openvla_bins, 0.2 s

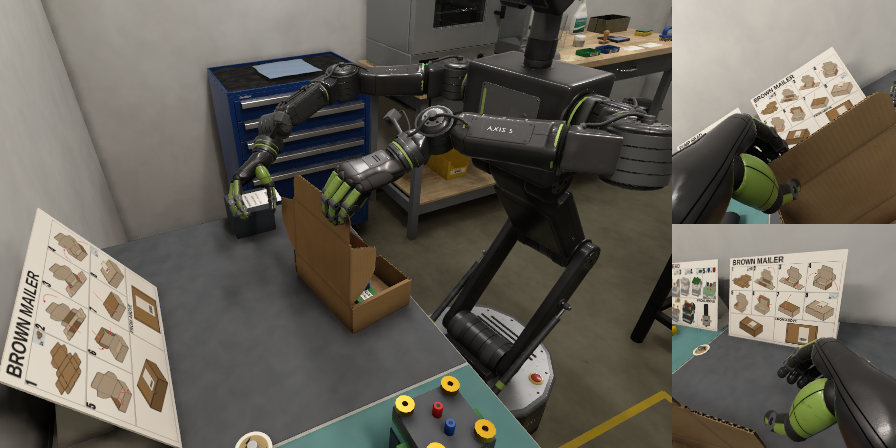R -171 -32 983, 32 94 -13, -88 23 -42, 42, tips 15 18 125, 21 76 126, 4 75 125, -12 76 122, -27 78 109. L 4 -21 796, -39 80 45, 83 8 56, 22, tips 16 -27 124, 21 -65 125, 4 -64 125, -12 -64 121, -28 -66 110. Base. Camera 687, -3 -83 -56

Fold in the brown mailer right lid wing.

128 128 128 128 128 128 111 128 128 128 128 128 128 128 128 128 128 128 128 128 128 128 128 128 128 128 128 128 47 127 126 128 128 129 128 128 131 128 128 131 128 128 130 128 128 128 128
